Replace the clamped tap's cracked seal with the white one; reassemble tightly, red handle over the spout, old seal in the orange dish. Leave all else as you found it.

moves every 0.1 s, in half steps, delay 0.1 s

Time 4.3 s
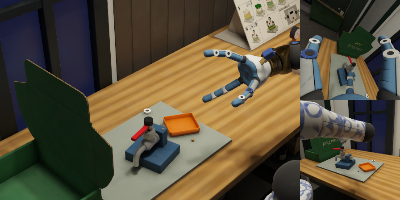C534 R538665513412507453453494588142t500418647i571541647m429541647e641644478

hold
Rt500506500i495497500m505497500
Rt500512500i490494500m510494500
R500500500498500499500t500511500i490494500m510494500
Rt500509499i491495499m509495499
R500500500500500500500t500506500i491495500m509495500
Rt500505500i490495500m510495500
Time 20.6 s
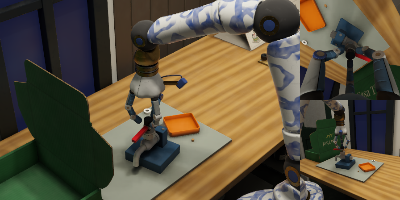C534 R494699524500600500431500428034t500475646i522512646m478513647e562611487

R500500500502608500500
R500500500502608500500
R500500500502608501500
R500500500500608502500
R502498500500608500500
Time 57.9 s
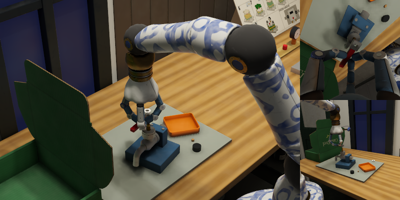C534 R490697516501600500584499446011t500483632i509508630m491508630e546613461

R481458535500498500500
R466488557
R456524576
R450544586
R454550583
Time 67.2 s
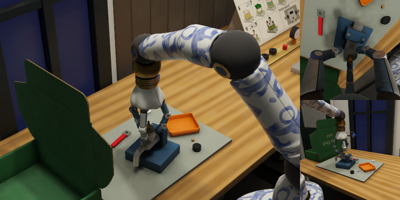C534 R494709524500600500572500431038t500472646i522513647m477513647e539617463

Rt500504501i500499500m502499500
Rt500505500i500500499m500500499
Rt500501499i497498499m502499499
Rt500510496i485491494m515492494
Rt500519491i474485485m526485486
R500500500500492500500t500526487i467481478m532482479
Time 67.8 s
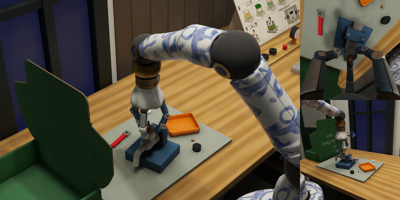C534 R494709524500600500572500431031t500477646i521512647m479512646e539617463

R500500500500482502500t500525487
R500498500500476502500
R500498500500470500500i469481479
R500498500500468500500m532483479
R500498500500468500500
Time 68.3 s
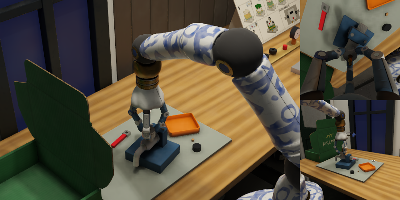C534 R494709524500600500586500450030t500478646i520512646m479511646e541616464

R500498500500464500500
R500498500500458500500
R500498500500448500500
R500498502500436500500
R500498502498418500500
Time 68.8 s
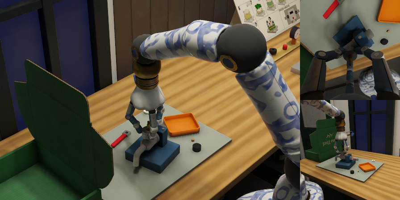C534 R494709524500600500600500493030t500478646i520512646m479511646e543615467

R500498502498404500500
R500498502500398500500
R500498502500398500500
R500498502498398500500
R500498502498396500500
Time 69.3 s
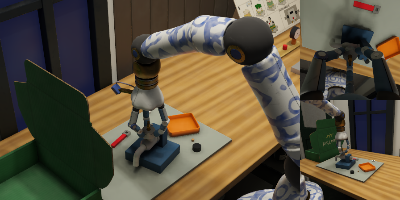C534 R494709524500600500564500577030t500477646i519512646m479511646e547613472

R500498502498396500500m533485479
R500500502498396500500
R500500502498396500500
R500500502500398500500
R500500502500398500500
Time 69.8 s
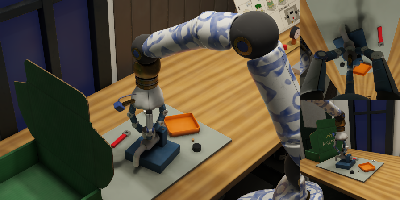C534 R494709524500600500471500596030t500477646i520511646m480511646e550612475

R500498502498396500500
R500500502498396500500
R499500502498396500500
R499500502500398498500
R499500502500398498500
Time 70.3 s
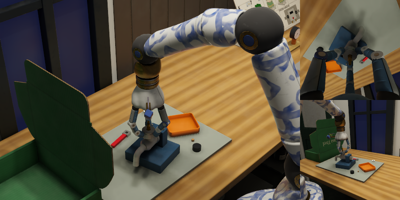C534 R494709524500600500404500529030t500477646i520511646m480511646e553612479

R500500502498396500500
R500500502498396500500
R500500502500398500500
R499500502500398500500e503502505
R500500502500396498500
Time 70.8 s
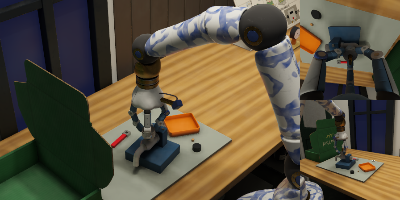C534 R494709524500600500423500436030t500477646i521511646m481512646e555612482

R500500502500396498500i468483479m530483480
R500500502498396500500
R500500502498396500500
R500500502500398500500
R500500502500398500500
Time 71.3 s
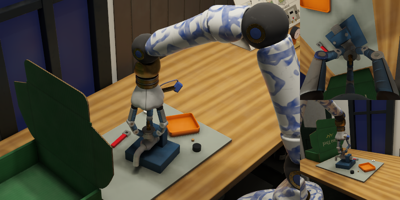C534 R494709524500600500510500401030t500478646i520512646m480512646e557612485

R500500502500396500500
R500500502500400500500
R500500502500422500500
R500500502500442498500
R502502501500452498500e522508540
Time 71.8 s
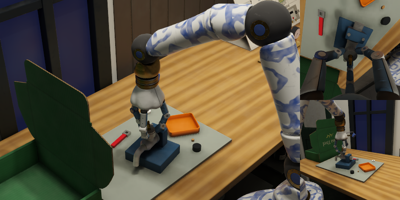C534 R494709524500600500579500439030t500478646i520512646m480512646e559612487

R500502502498464500500e536512559
R500500502498476500500t500521490i472485484m528486484e531514552
R500500502500486500500t500509497i488493495m513494495e520510534
Rt500499500i500499500m501500500
Ri501500500m500500499
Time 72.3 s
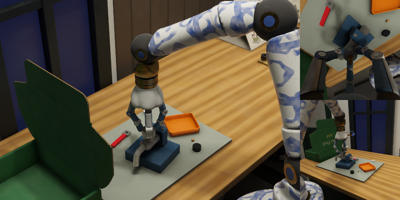C534 R494709524500600500590500457032t500477646i520513647m478512647e565615498

R500502502500502500500t500498500i502500500m500501500
Rt500498500i502500500m500501500
Rt500496500i505502500m498502500
Rt500493500i507503500m495504500
R500500500500510500500t500494500m494504499
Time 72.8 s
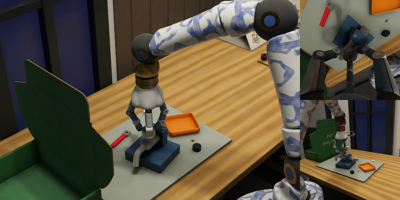C534 R494709524500600500590500456042t500471646i525515647m474515647e565615498

R500500498500550500500t500496500m496502500
R500500498502590500500m499500500
R500498500502606500500
R500498500502608500500
R502500500502608500500
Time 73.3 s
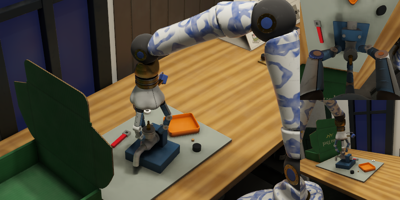C534 R494709524500600500534500406050t500467647i529516647m471516647e562614494

R500500500500608502500
R500498500500608502500
R500498500502608500500
R500500500502608500500
R500500500500608500500
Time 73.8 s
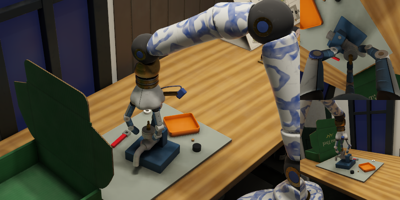C534 R494709524500600500437500423050t500467647i529516647m471516647e560613489

R500500500500608500500
R500500500502608500500
R500498500502608500500
R500498500500608500500
R500500500500608500500
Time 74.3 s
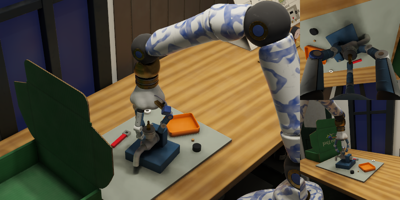C534 R494709524500600500401500515050t500467647i529516647m471516647e557612486

R500500500502608500500
R502500500502608500500
R502500500500608500500
R500500500500608500500
R500500500502608500500
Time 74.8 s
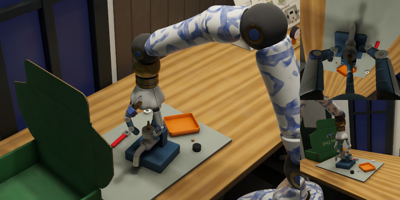C534 R494709524500600500462501592050t500467647i529516647m471516647e555612482

R500500500502606500500
R500498500502608501500
R500498500502608500500
R500500500502608500500
R500500500502608500500
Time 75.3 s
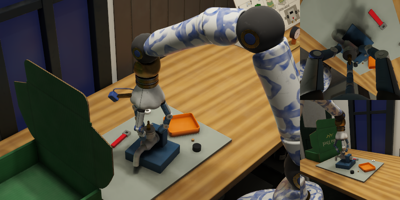C534 R494709524500600500559500581050t500467647i529516647m471516647e553612479

R500500500500608500500
R500500500500608500500e497500495
R500500500502608500500
R500498500502608500500
R500500498502602500500t500503500i496498500m503498500
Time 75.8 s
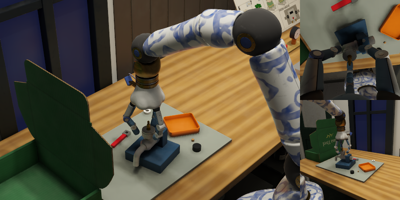C534 R494709524500600500600500491050t500467647i529516647m471516647e551612477

R500500500502578500500t500505500i495497500m504498500
R500498502500556500500t500505500i495497500m505498500
R500500500500548500500t500505500i495497500m505498500
R502502500500546500500t500505500i495497500m504497500e469510464
R500500500500536500500t500505500i495497500m504497500e457516446
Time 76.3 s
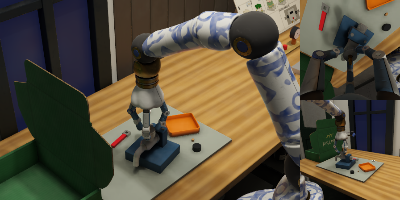C534 R494709524500600499578500437036t500474647i522512647m477514647e547614472

R498496499502518500500t500499500i495497500m500499500
R500498500t500504498i491497496m505496497
Rt500515494i479490489m518489491
Rt500524488i470485480m529483482
R498498500500478500500t500525487i467483478m531482480
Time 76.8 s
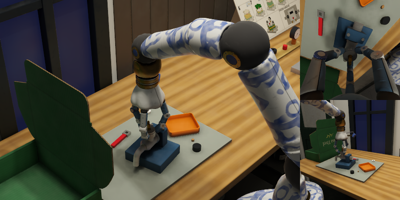C534 R494709524500600500572500431031t500477646i521510647m479513646e544615468

R500498500500434500500
R500498498498402500500
R500498498498392500500t500523488m531482480
R500498500498390500500
R502498500500390500500
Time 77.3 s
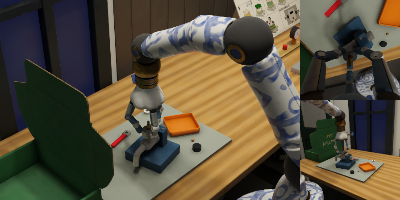C534 R494709524500600500600500508031t500477646i519512646m478512646e547614472

R502498500500390500500
R502498500498392500500i471481479m533485480
R502498500498392500500
R502498500498390500500
R502498501498390500500
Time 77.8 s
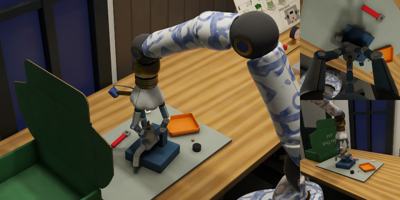C534 R494709524500600500543500590031t500477646i519512646m478512646e550613476

R502498501498392500500
R502498501500392500500
R503498503500390500500
R503498503498390500500
R501498504498390500500
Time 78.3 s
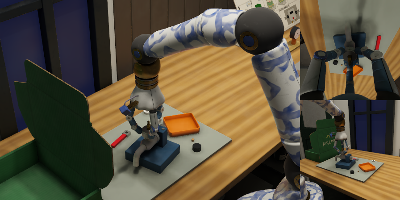C534 R494709523500600500444500583031t500477646i519511646m478512646e553612479

R501498504500392500500
R501498504500392500500m532486480
R501498504498392499500
R501498504498390499500
R499498504500390500500
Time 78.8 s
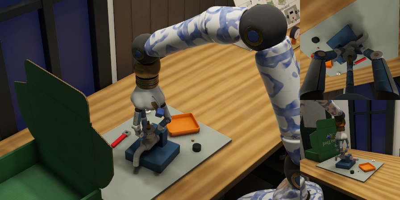C534 R494709523500600500400500494031t500477646i520511647m479512646e555612482

R499498504500392500500
R499498504498392500500
R499498502498390500500
R499498502500390500500
R499498502500390500500i468482478m531485481
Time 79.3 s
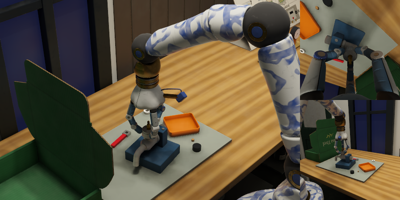C534 R494709524500600500455500411031t500477646i521511647m480513646e558612486

R499498502498392500500
R499498502498392500500
R498498500500390500500i468483478m530483481
R500498500500390500500
R500498500498402500500i466485478m529481481
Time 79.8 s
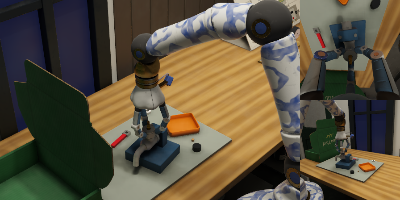C534 R494709524500600500554500416031t500477645i521509646m480515646e560613489

R500498500498426500500
R500500500500442500500
R500500500500454500500e517506529
R500500500500468500500t500521490i470485480m528484483e527512545
R500498502498484500500t500511496i484492492m515492493e523512538
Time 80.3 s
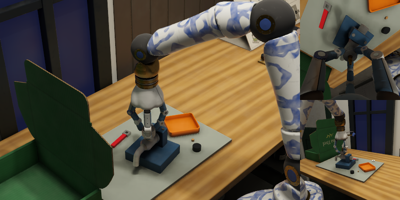C534 R494709524500600500589500454031t500477645i520511646m479513646e564614496

Rt500501500i500499500m501500500
R500500500500500500500t500499500i501500500m500501500e506502509
Rt500499500i502500500m500501500
Rt500498499m500501499
Rt500498500i502500500m499501500
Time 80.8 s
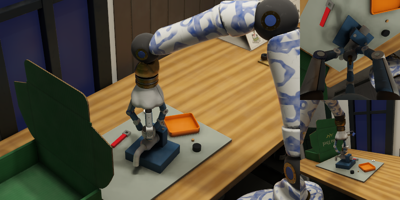C534 R494708524500600500590500456037t500474646i522512647m476515646e565615499

Rt500492500i508504500m495503500
Rt500493501i507504500m494502500
R500498500500528500500i504503500m496501500
R500498500500572500500
R500500500502600500500
R500500500502608500500
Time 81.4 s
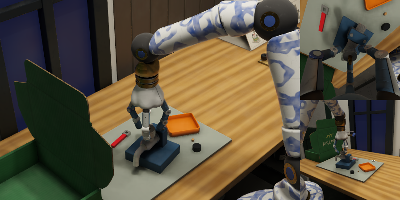C534 R494708524500600500569500428050t500467647i528516647m471517646e564614496

R500498500502608500500
R500498500502608500500
R500500500502608500500
R500500500502608500500
R500500500502608500500
